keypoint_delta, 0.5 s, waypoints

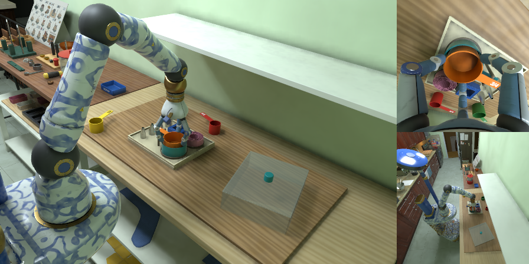R -45 635 993, 1 100 0, -73 1 68, 73, tips 0 -44 147, 39 22 146, -39 22 146. Base. Camera 1585, 3 52 85, 100 -6 0

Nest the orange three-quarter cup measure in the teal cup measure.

R500504499504499498497499504t500499500i501500500m499500500
